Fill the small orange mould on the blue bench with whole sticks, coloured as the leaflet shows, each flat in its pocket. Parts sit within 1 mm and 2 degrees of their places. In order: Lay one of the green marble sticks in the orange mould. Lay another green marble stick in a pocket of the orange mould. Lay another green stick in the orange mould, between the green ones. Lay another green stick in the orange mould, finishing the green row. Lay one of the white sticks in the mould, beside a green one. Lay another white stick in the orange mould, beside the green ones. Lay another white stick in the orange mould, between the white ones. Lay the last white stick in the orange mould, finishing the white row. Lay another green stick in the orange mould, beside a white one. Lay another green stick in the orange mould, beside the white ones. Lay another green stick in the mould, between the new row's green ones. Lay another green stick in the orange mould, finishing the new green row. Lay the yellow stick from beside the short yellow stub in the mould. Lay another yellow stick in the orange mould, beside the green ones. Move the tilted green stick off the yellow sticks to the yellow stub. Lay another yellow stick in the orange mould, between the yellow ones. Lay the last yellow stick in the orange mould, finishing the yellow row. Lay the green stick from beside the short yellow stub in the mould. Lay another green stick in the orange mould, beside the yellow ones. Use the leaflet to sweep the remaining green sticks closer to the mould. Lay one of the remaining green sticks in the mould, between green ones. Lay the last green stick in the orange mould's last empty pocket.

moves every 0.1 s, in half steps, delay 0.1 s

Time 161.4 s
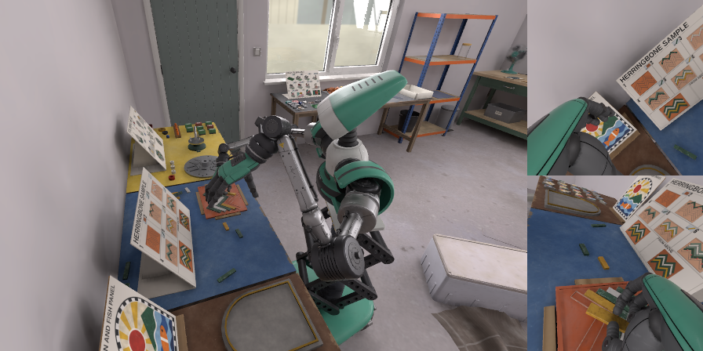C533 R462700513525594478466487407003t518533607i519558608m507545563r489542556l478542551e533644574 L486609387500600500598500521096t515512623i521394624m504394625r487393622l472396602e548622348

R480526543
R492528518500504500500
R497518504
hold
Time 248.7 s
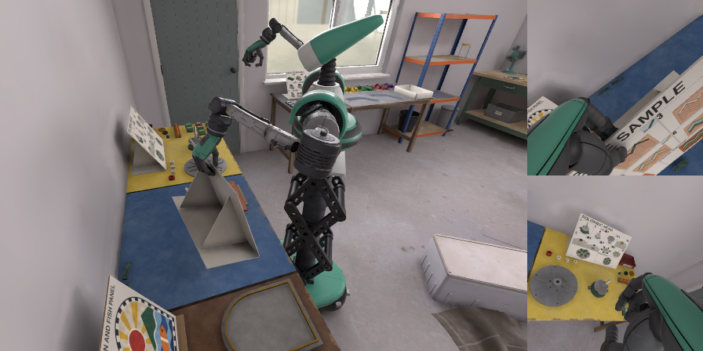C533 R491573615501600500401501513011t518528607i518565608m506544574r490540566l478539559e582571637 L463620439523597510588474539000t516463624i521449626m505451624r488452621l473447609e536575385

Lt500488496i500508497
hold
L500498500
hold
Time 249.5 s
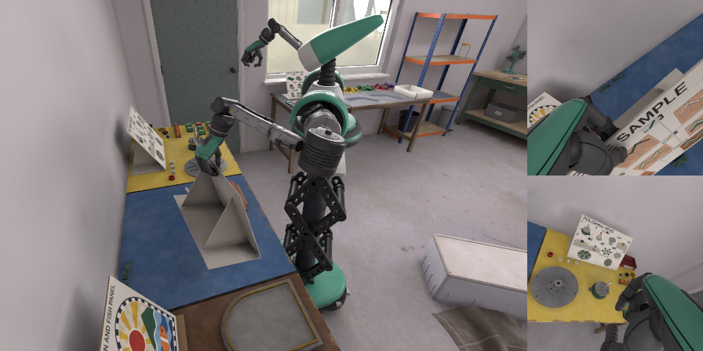C533 R489573613501600500401501511011t518528607i518565608m506544574r490540566l478539559e580571636 L465620437524597511588474541000t516463624i522450625m505451624r488452622l473447609e539574385

B499507532
B499508540
B499509547
B499510553
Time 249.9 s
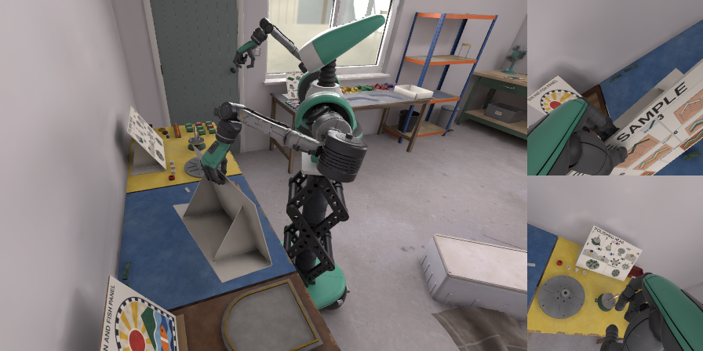C533 R479573602501600500400501501011t518528607i518565608m506544574r490540566l478539559e568571635 L472620424523597513583474549000t516463624i522450625m505450624r488452622l473447609e549574380

B499511558
B499513564
Lt499488496m500504498r500502499 B499514569
B498515574
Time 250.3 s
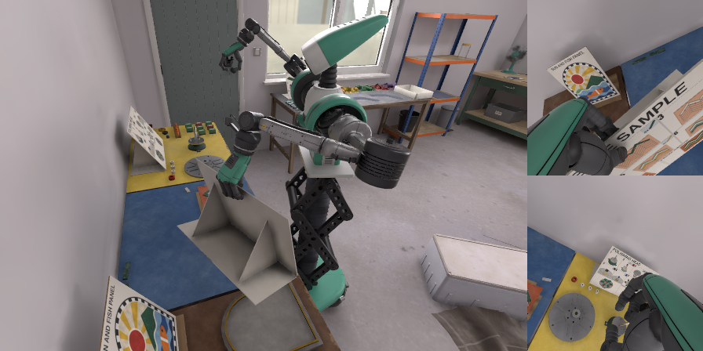C533 R464573581501600500401501484011t518528607i518565608m506544574r490540566l478539559e547571629 L488620404520597517573474563000t516463624i522450625m505451624r488452622l473447609e570574375

B498515578
B498516582
B498516585
B498517587
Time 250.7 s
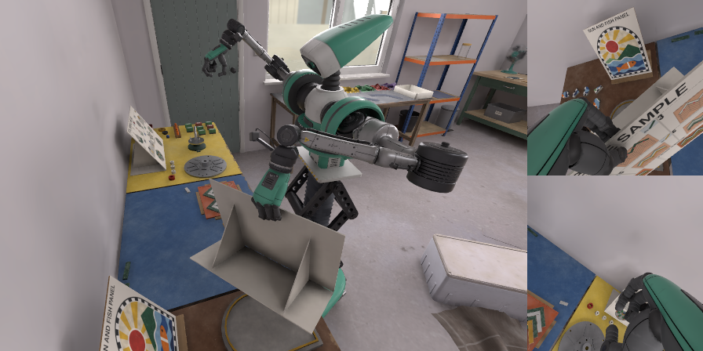C533 R450573549501600500407501462011t518528607i518565608m506544574r490540566l478539559e521571615 L513620382516597521557474578000t516464624i522450625m505451624r487452621l473447609e600574372

B498517588
B498518588
B498518589
B498518589
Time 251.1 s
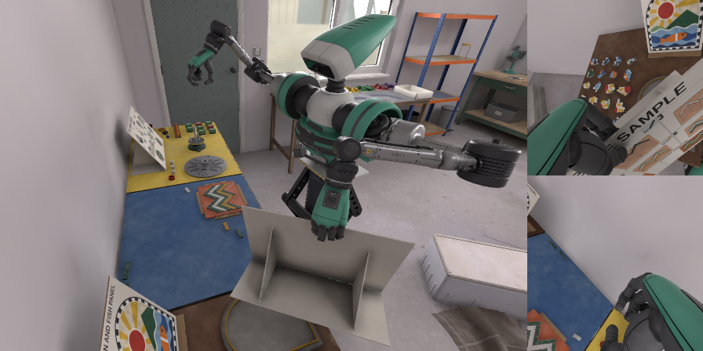C533 R443573507501600501422501438011t518528607i518565608m506544574r490540566l478539559e491571587 L551620364509596525533474591000t516464624i522450625m505451624r487452621l473447609e640574380

B498517588
B498517585
B498516583
B498516580
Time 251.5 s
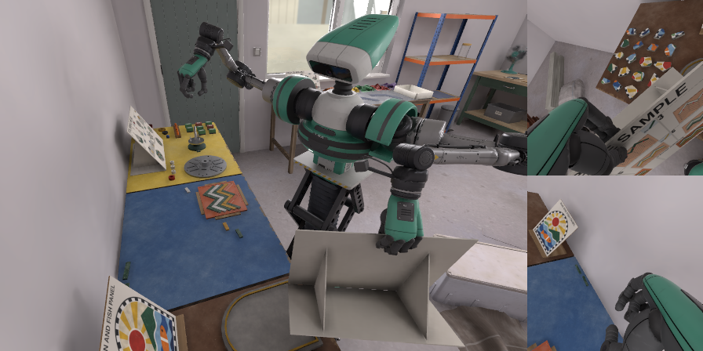C533 R446573474501600501437501422011t518528607i518565608m506544574r490540566l478539559e477571566 L582620358503597526513474596000t516464624i522450625m505451624r488452621l473447609e663574391

B499515576
B499514572
B499513568
B498512562
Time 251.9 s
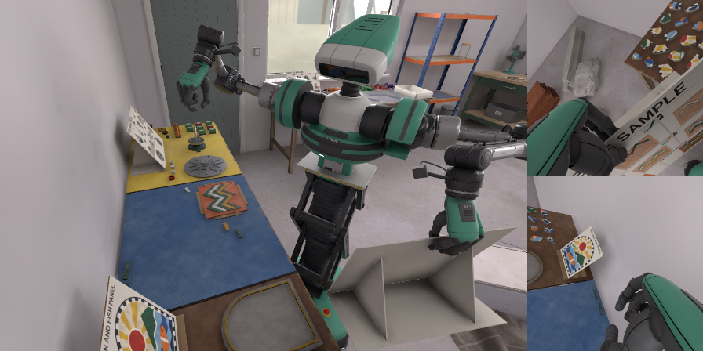C533 R456573443500600501455501410011t518528607i518565608m506544574r490540566l478539559e466571538 L614620359498596526492474596000t516464624i522450625m505451624r488453621l473447609e686574409

B499511556
B499510550
B500509544
B499507537
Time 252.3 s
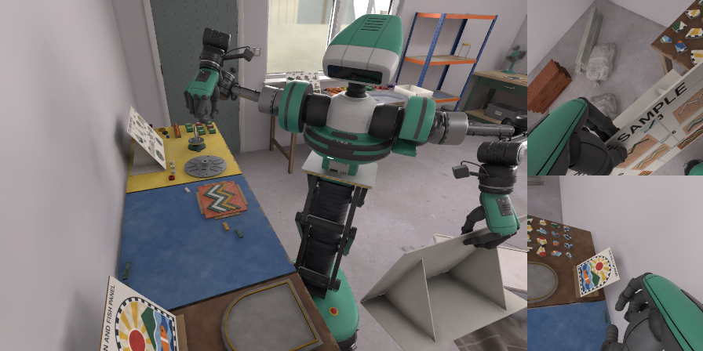C533 R468573422500600501470501405011t518528607i518565608m506544574r490540566l478539559e462571517 L636620364494597525477474594000t516464624i522450625m505451624r488453621l473447609e700574425

B500506529
B500504522
B500503514
B499501507
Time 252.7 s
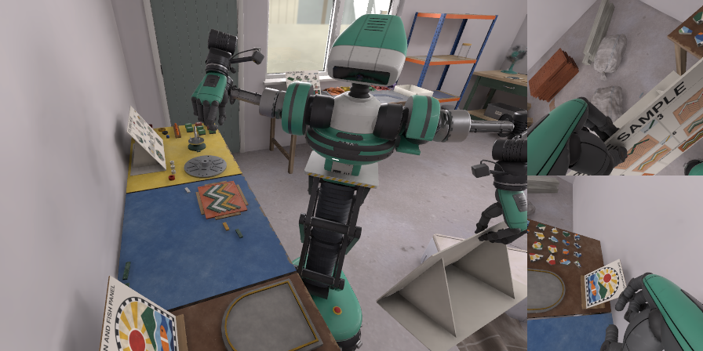C533 R475573412500600501478501403011t518528607i518565608m506544574r490540566l478539559e462571505 L647620368492596525470474592000t516464624i522450625m505451624r488453621l473447609e707574435

hold
hold
hold
hold
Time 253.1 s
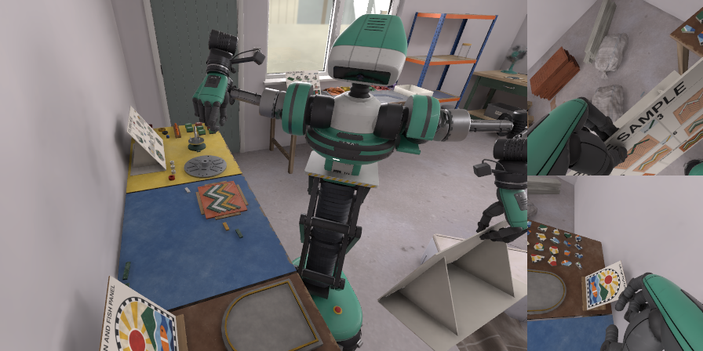C533 R475573412500600501478501402011t518528607i518565608m506544574r490540566l478539559e462571503 L648620368492597525469474591000t516464624i522450625m505451624r488453621l473447609e708574437

hold
Lm500504497
R500506500 L500504500
R500520500e502512504 L500518500e498510501
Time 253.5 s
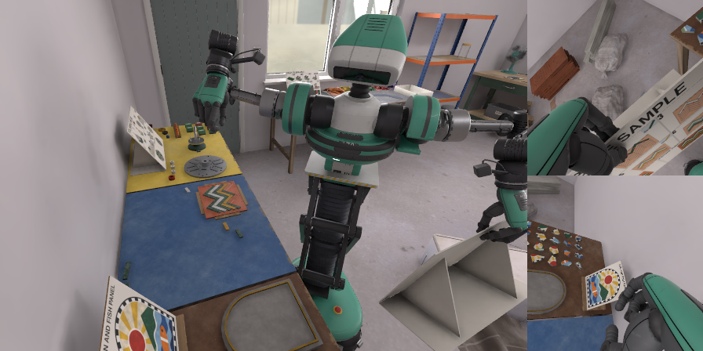C533 R475574411500600501478501402011t518528607i518565608m506544574r490540566l478539559e462572503 L648621368492597525469474591000t516464624i522450625m505451624r488453621l473447609e708574437

R500536500e502528504 L498534501e498522501
R498550501e500540504 L498548501e496530502
R499546498e500540504 L499544498500500500500e497524504
R499544498e501540502 L502544499e497526504
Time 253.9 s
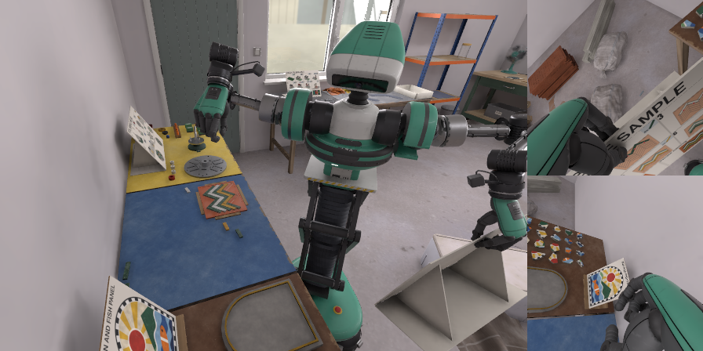C533 R475583411500600501478501402011t518528607i518565608m506544574r490540566l478539559e462579505 L648630368492596525469474591000t516464624i522450625m505451624r488453621l473447609e707578437

R500544500e499542498 L501540502e497530504
R500538500e498540496 L500534500e497528504
R500536500502500499500e498538496 L500534500e496524502
R500534500e498536496 L500534500e496524502
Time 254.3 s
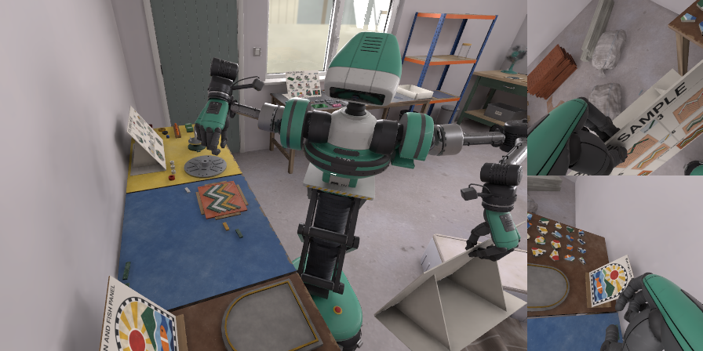C533 R475591411500600501478501402011t518528607i518565608m506544574r490540566l478539559e462587504 L648638368492596525469474591000t516464624i522450625m505451624r488453621l473447609e707584438

R498532501e499536498 L500532500e495524503
R499536503e499542498 L500534500e496524505
R501538502e498546496 L501536502e494524506
R501536502e498544496 L500532500e495522507
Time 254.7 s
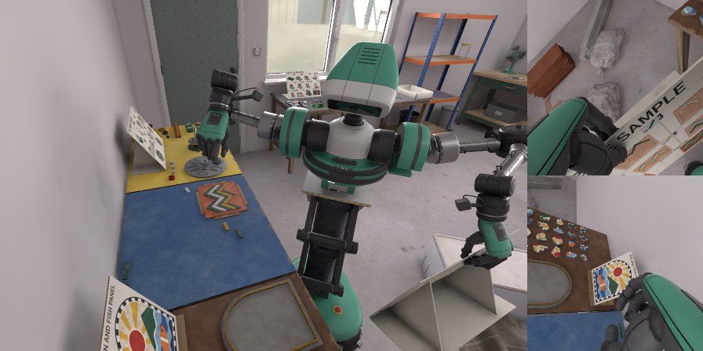C533 R475598411501600501478502402011t518528607i518565608m506544574r490540566l478539559e461593504 L648645368492596525469473591000t516464624i522450625m505451624r488453621l473447609e706588438

R501526502498500501500e500536496 L501524502e493522508
R500510504e502520499 Le495510507
Re502504499
hold
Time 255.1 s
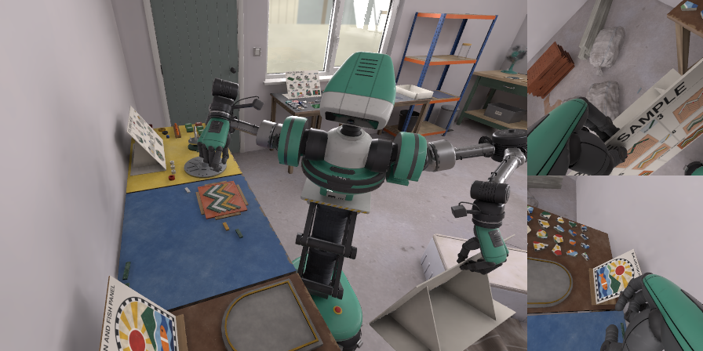C533 R475602411500600501478501402011t518528607i518565608m506544574r490540566l478539559e461601503 L648649368492596525469474591000t516464624i522450625m505451624r488453621l473447609e705592440

hold
hold
R483520498502496504500
R461542496502492508500
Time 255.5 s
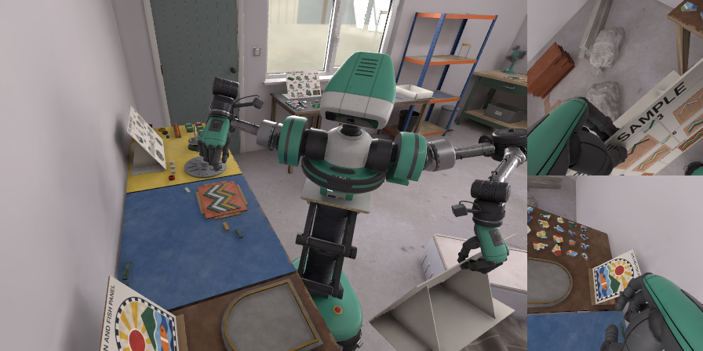C533 R475602412500600501478501402011t518528607i518565608m506544574r490540566l478539559e461600503 L648649368492596525469474591000t516464624i522450625m505451624r488453621l473447609e705592440

R438566495502490512500
R422580495501488515500
R413590495502484517500
R411592496502484520500
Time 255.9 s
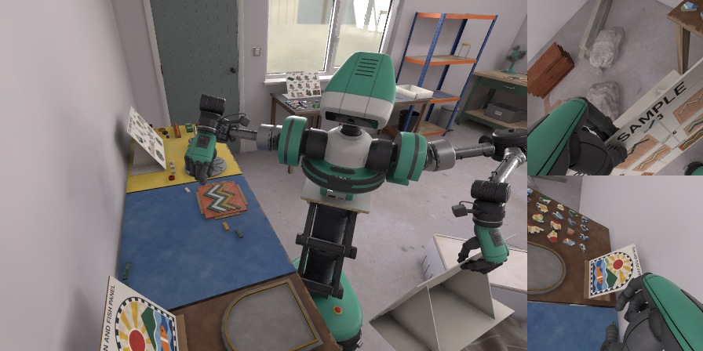C533 R459618410490599502488500401011t518528607i518565608m506544574r490540566l478539559e460618502 L648649368492596525469474591000t516464624i522450625m505451624r488453621l473447609e705592440

R413592495503484521500
R413590495503484521500 Li498509497
R413590495502484520500
R413590495499484519500
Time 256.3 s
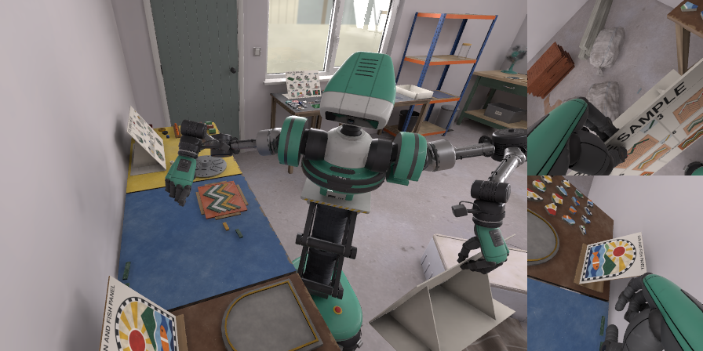C533 R443635409478598501498501400011t518528607i518565608m506544574r490540566l478539559e462631502 L648649368492596525469474591000t516464624i521450626m505451624r488453621l473447609e705592440

R411590496497484520500e517542511
R411590496498486522500
R412590498498486522500
R414592497497484520500
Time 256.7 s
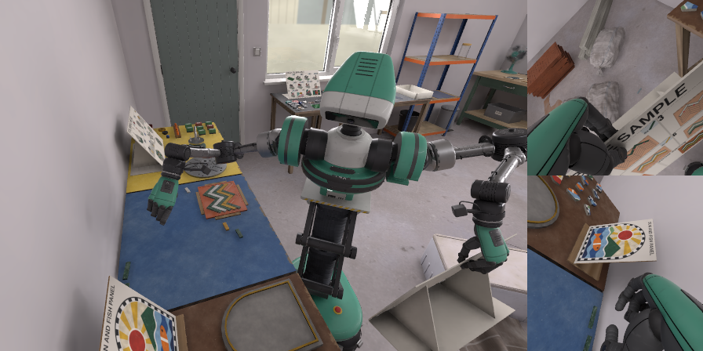C533 R424653408465594497509501400011t518528607i518565608m506544574r490540566l478539559e465640504 L648649368492596525469474591000t515464624i520450625m505451623r488453621l473447609e705591440

R411592496497484520500 Li500507497m500503499
R411590496497484520500
R411588496494484519500
R411590496493484520500
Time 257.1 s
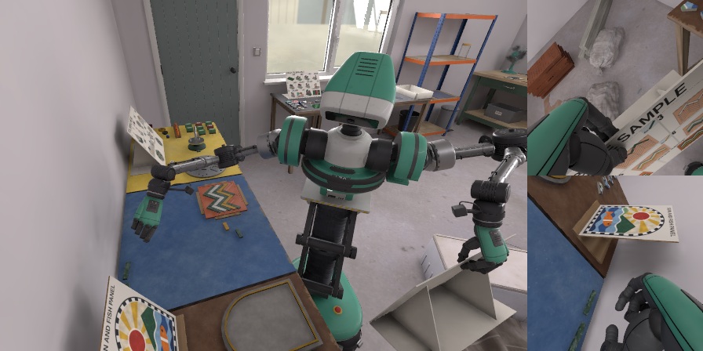C533 R404674407453588490522501402011t518528607i518565608m506544574r490540566l478539559e466645501 L648649368492596525469474591000t515464624i521450625m504451624r488453621l473447609e705591440

R411592496493484520500
R414590497494486519500
R427580497495488516500
R446566498495492512500
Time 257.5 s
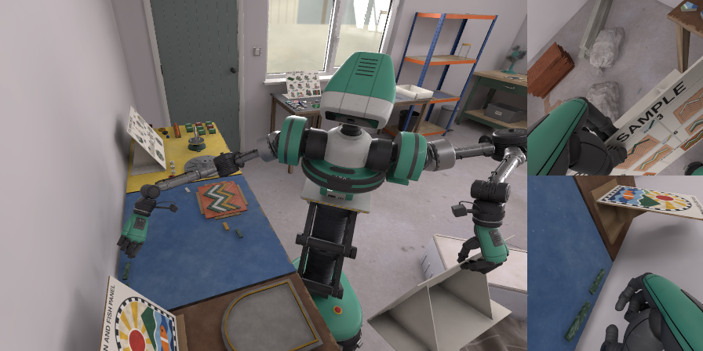C533 R387693406445581482532501405011t518528607i518565608m506544574r490540566l478539559e467650490 L648649368492596525469474591000t515464624i521450625m504451624r488453621l473447609e705591440

R468548499496494509500
R484534500
R494518501
hold
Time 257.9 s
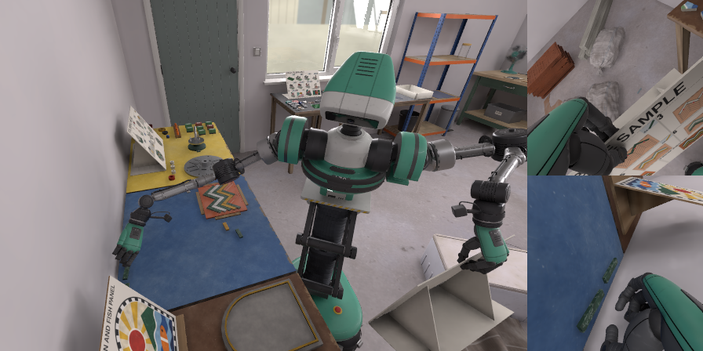C533 R382700406442579479535500406011t518528607i518565608m506544574r490540566l478539559e468651484 L648649368492596525469474591000t515464624i521450625m504451624r488453621l473447609e705591440

hold
hold
hold
hold
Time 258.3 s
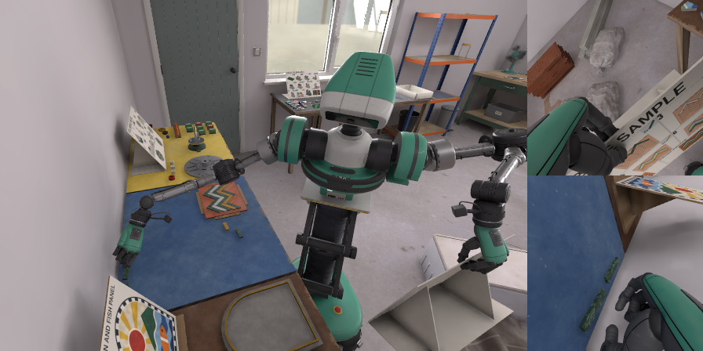C533 R382701406442579479534500406011t518528607i518565608m506544574r490540566l478539559e468652483 L648649368492596525469474591000t515464624i521450625m504451624r488453621l473447609e705591440

R500498500
hold
hold
hold
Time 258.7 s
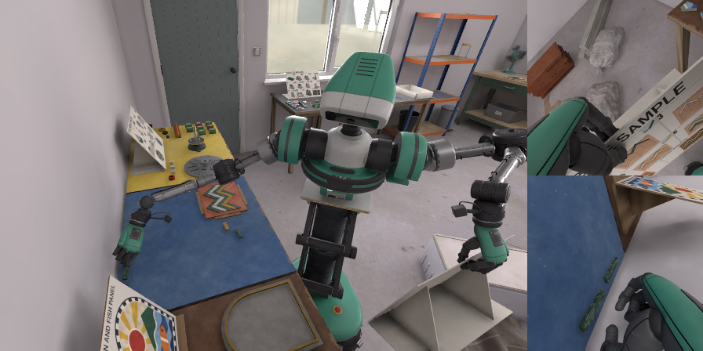C533 R382700406442579479534500406011t518528607i518565608m506544574r490540566l478539559e468652483 L648649368492596525469474591000t515464624i521450625m504451624r488453621l473447609e705591440

R492504493497500506500
R484512484494500515500
R483520477493500517500
R484526479493502517500
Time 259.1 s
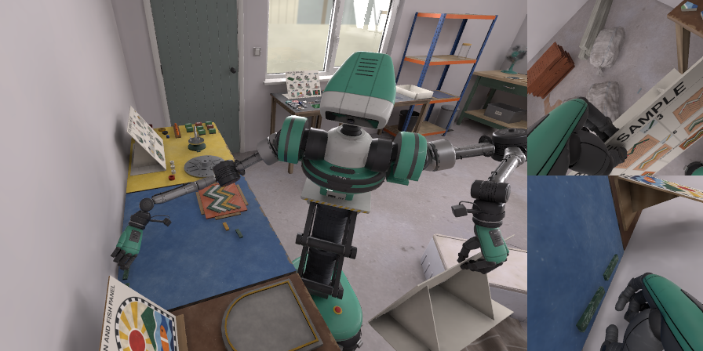C533 R380702404437574477534500406011t518528607i518565608m506544574r490540566l478539559e469652481 L648649368492596525469474591000t515464624i521450625m504451624r488453621l473447609e705591440

R487526484496502514500
R492526490498500508500
R498522496
R500520500
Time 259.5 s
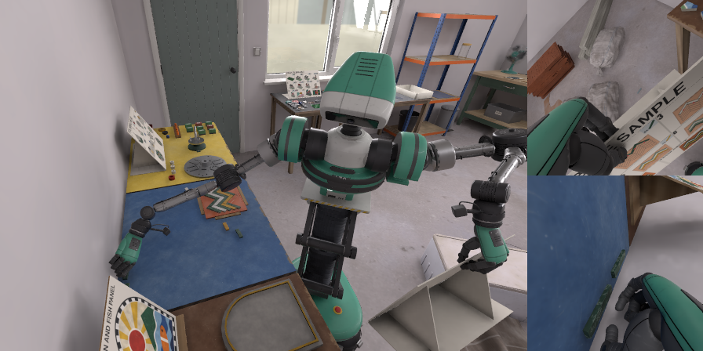C533 R378707401432569475534500406011t518528607i518565608m506544574r490540566l478539559e470654475 L648649368492596525469474591000t515464624i521450625m504451624r488453621l473447609e705591440

R500514500
R500508500
R500504500
hold
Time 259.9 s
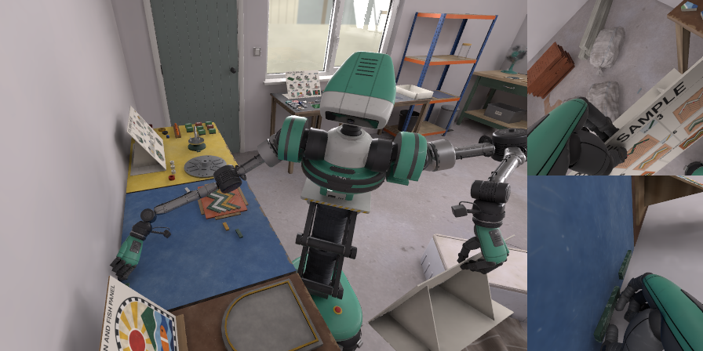C533 R378710401432569475534500406011t518528607i518565608m506544574r490540566l478539559e471654473 L648649368492596525469474591000t515464624i521450625m504451624r488453621l473447609e705591440

hold
hold
R504498503
R507498505
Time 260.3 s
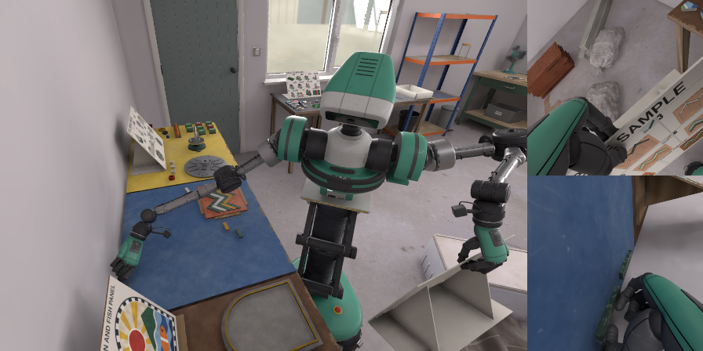C533 R378710401432569475534500406011t518528607i518565608m506544574r490540566l478539559e471654474 L648649368492596525469474591000t515464624i521450625m504451624r488453621l473447609e705591440

R513500507
R517500507
R524500510501500497500
R529500511502500495500
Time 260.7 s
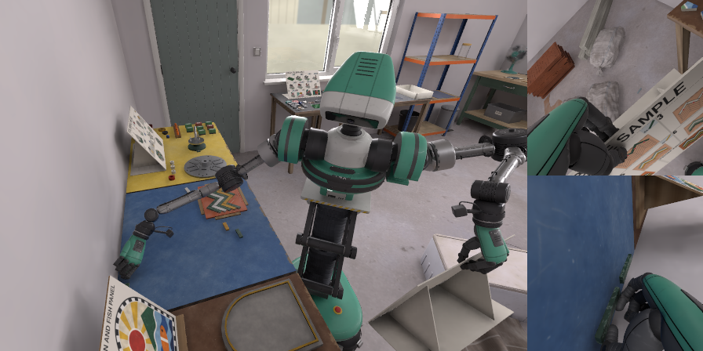C533 R381710402432569475534500406011t518528607i518565608m506544574r490540566l478539559e472656478 L648649368492596525469474591000t515464624i521450625m504451624r488453621l473447609e705591440

R538500516503500489500
R546498518504500486500
R557498521506500485500
R565500523507500483500
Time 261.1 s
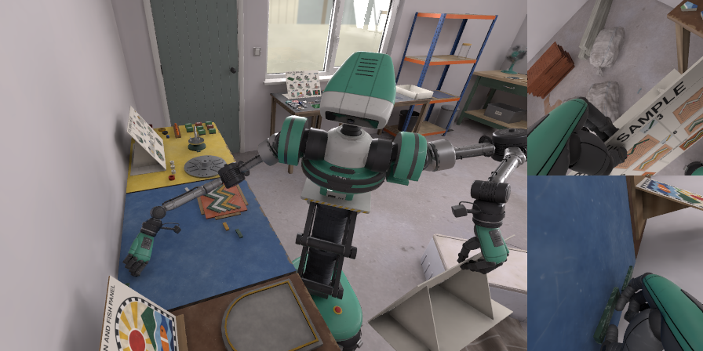C533 R389710405437574477534500406011t518528607i518565608m506544574r490540566l478539559e473659488 L648649368492596525469474591000t515464624i521450625m504451624r488453621l473447609e705592440

R569498526506500481500
R569498526506500481500
R569498526507500480500
R568500524507500480500
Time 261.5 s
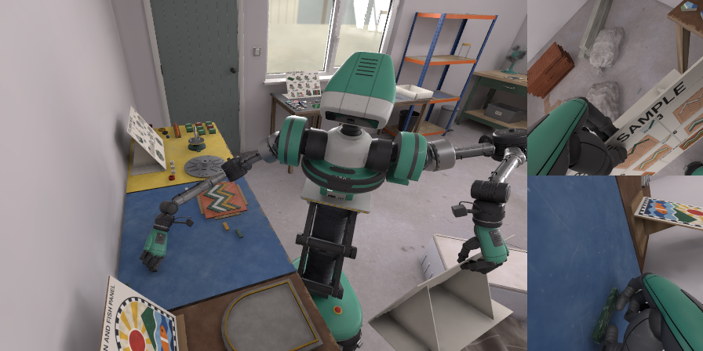C533 R406710411448584482534500406011t518528607i518565608m506544574r490540566l478539559e475658503 L648649368492596525469474591000t515464624i521450625m504451624r488453621l473447609e705592440

R568500524505500484500
R569500526505500488500
R569500526e521496550
R569500526501498497500
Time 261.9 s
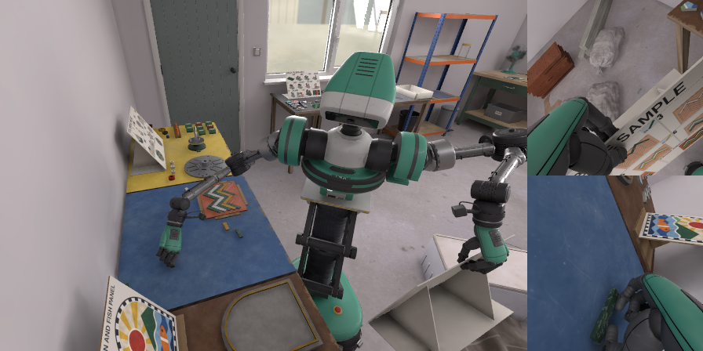C533 R419710416455588484534500406011t518528607i518565608m506544574r490540566l478539559e478658511 L648649368492596525469474591000t515464624i521450625m504451624r488453621l473447609e705592440

R569500526
R569500526
R569500526
R569500526
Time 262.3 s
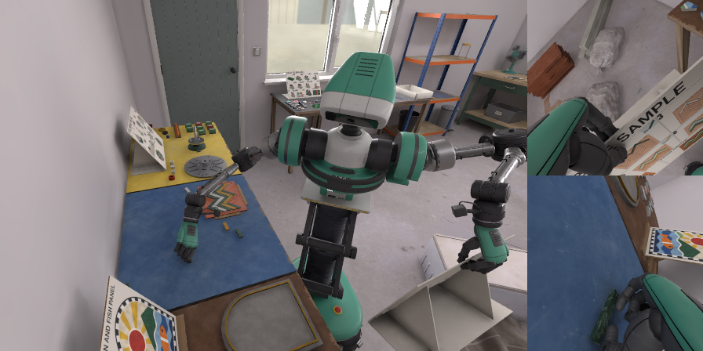C533 R433710421456588484534500406011t518529607i518565608m506544574r490540566l478539559e484658521 L648649368492596525469474591000t515464624i521450625m504451624r488453621l473447609e705592440

R563500523
R554500519
R543500515
R534500511
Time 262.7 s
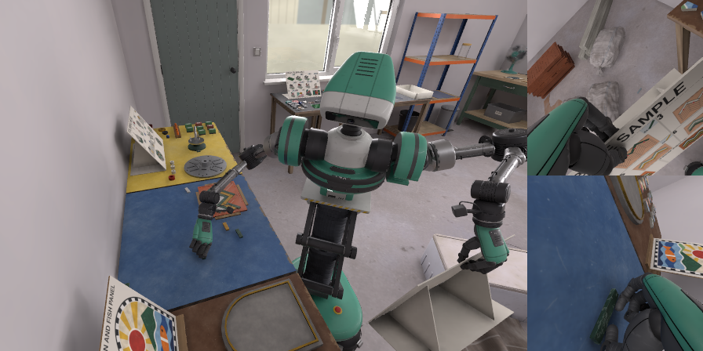C533 R446710425456588484534500406011t518529607i518565608m506544574r490540566l478539559e492659529 L648649368492596525469474591000t515464624i521450625m504451624r488453621l473447609e705592440

R524502507
R515500506
R504492503
R495486498
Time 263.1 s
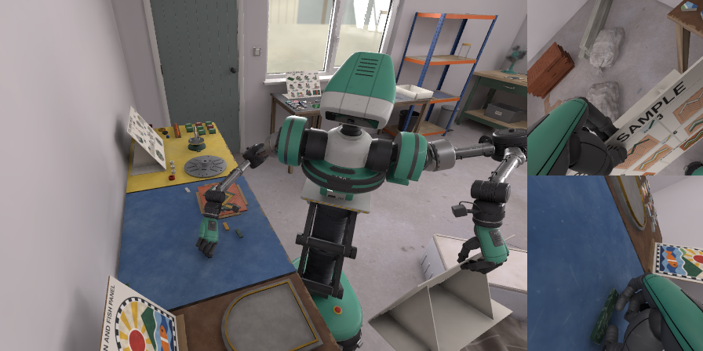C533 R450710427456588484534500406011t518529607i518565608m506544574r490540566l478539559e496659532 L648649368492596525469474591000t515464624i521450625m504451624r488453621l473447609e705592440

R494486497
hold
hold
hold
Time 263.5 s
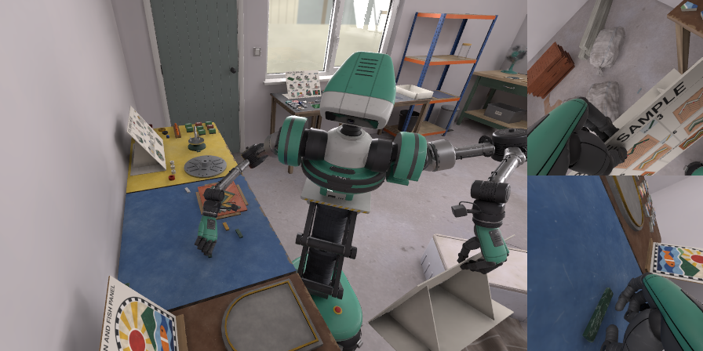C533 R449708427456588484534500406011t518529607i518565608m506544574r490540566l478539559e495659531 L648649368492596525469474591000t515464624i521450625m504451624r488453621l473447609e705592440

R489486492
R473472480
R447470458497502504500
R426480440498502508500
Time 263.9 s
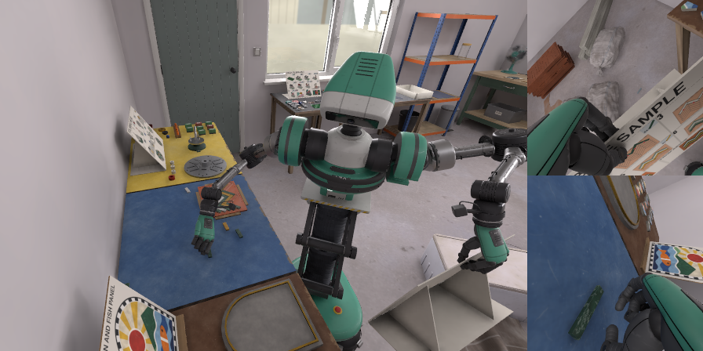C533 R446704424456588484534500406011t518529607i518565608m506544574r490540566l478539559e493658530 L648649368492596525469474591000t515464624i521450625m504451624r488453621l473447609e705592440

R413488429498500508500
R409492426498500508500
R410494428498500508500
R410494428495500507500
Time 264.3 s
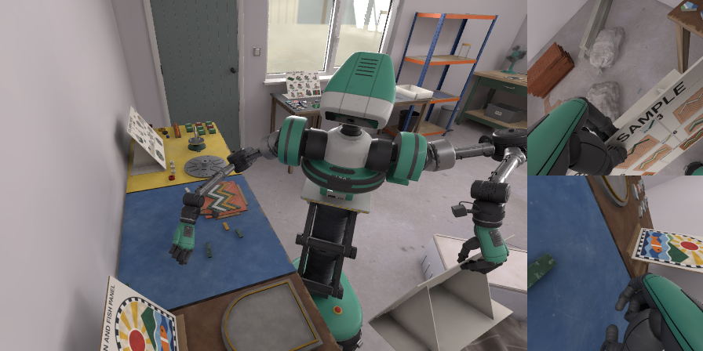C533 R428702409451585483534501406011t518529607i518565608m506544574r490540566l478539559e480656516 L648649368492596525469474591000t515464624i521450625m504451624r488453621l473447609e705592440

R409492429496500509500
R409494429496500509500
R410494428496500509500
R415496428495500507500
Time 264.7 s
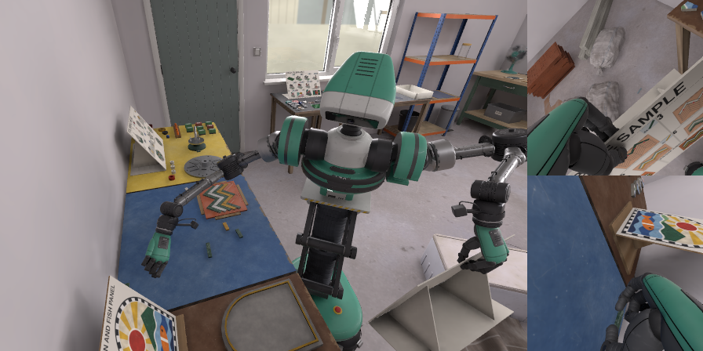C533 R409701395447582481533500406011t518529607i518565608m506544574r490540566l478539559e471654498 L648649368492596525469474591000t515464624i521450625m504451624r488453621l473447609e705592440

R426496436497500506500
R442496448497498506500
R459498463498498505500
R473500476498500505500
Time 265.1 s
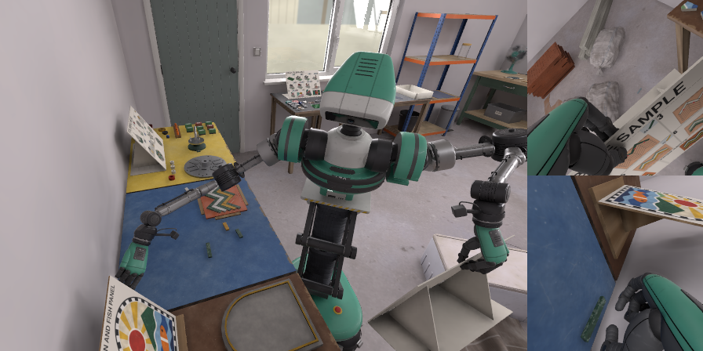C533 R394700383444580479534500406011t518529607i518565608m506544574r490540566l478539559e469653475 L648649368492596525469474591000t515464624i521450625m504451624r488453621l473447609e705592440

R486500487
hold
hold
hold
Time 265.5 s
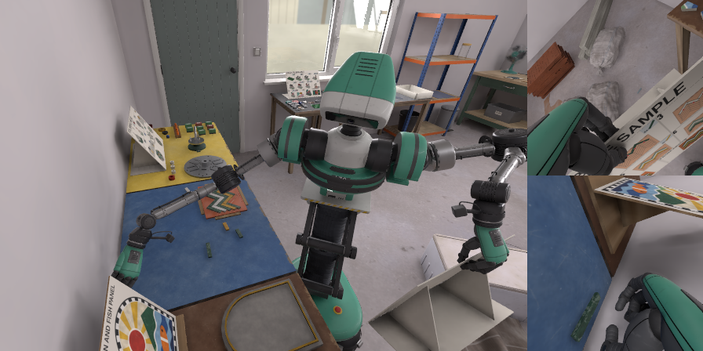C533 R392700380442579479534500406011t518529607i518565608m506544574r490540566l478539559e470651468 L648649368492596525469474591000t515464624i521450625m504451624r488453621l473447609e705592440

hold
hold
R502500499
hold
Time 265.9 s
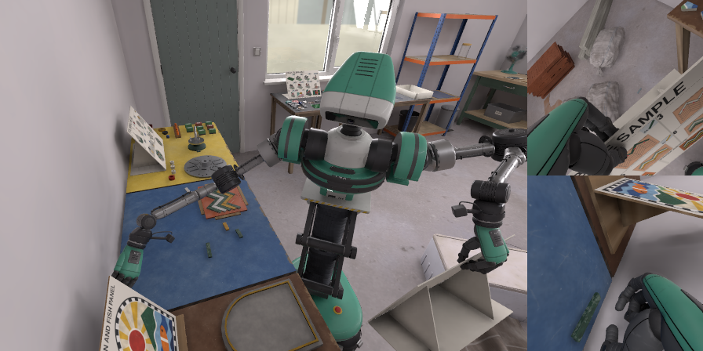C533 R392700380442579479534500406011t518529607i518565608m506544574r490540566l478539559e470651468 L648649368492596525469474591000t515464624i521450625m504451624r488453621l473447609e705592440

hold
hold
R492506498499500507500
R484514495496500514500
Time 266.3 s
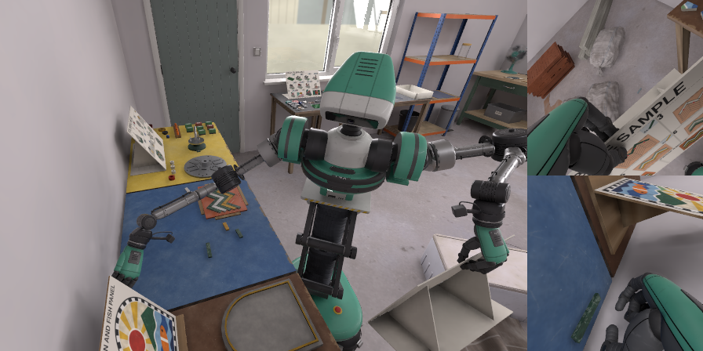C533 R392700380442579479534500406011t518529607i518565608m506544574r490540566l478539559e470651468 L648649368492596525469474591000t515464624i521450625m504451624r488453621l473447609e705592440

R480522493493500517500
R479524495493500517500
R485526497496498514500
R492528498496500509500
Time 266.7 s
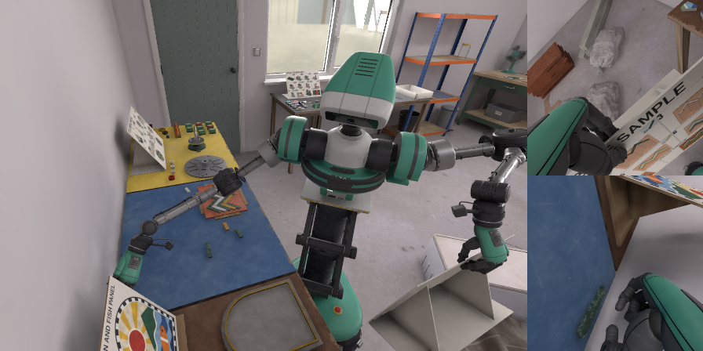C533 R387705379433570476534500406011t518529607i518565608m506544574r490540566l478539559e472652464 L648649368492596525469474591000t515464624i521450625m504451624r488453621l473447609e705592440

R496526497497500504500
R500522500
R500512500
R501510502
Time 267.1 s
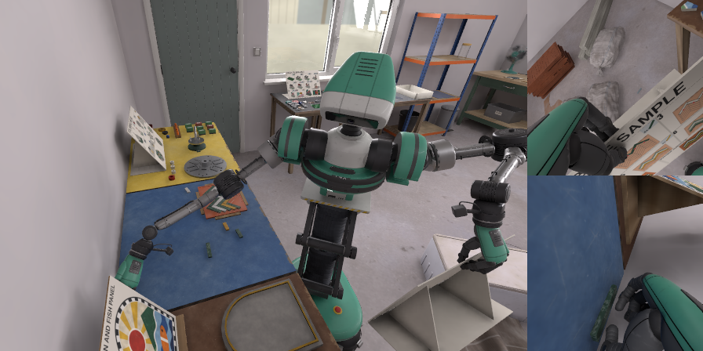C533 R387710378432569475534500406011t518529607i518565608m506544574r490540566l478539559e473652461 L648649368492596525469474591000t515464624i521450625m504451624r488453621l473447609e705592440

R504502503
R508500502
R512500505
R516500507
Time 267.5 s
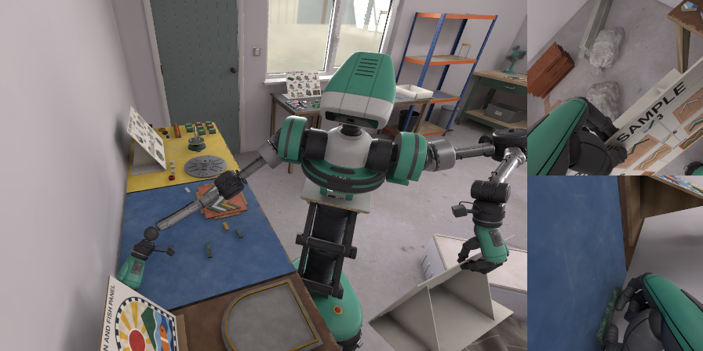C533 R388710379432569475534500406011t518529607i518565608m506544574r490540566l478539559e473654463 L648649368492596525469474591000t515464624i521450625m504451624r488453621l473447609e705592440

R524500510501500497500
R529498511503500494500
R538498516504500491500
R546498518505500488500
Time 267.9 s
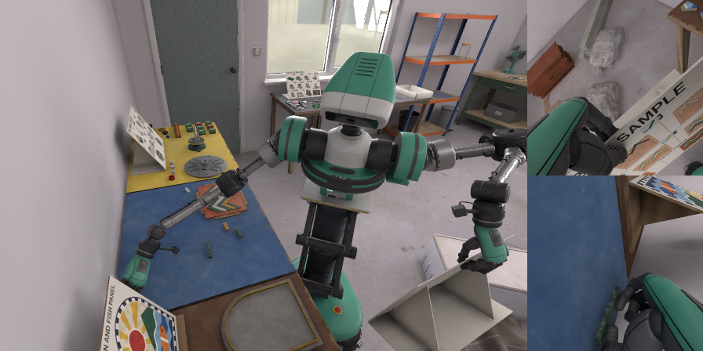C533 R393710381433571476534500406011t518529607i518565608m506544574r490540566l478539559e473657470 L648649368492596525469474591000t515464624i521450625m504451624r488453621l473447609e705592440

R557500521505500484500
R565498523506500481500
R569498526506500481500
R566498525507500483500
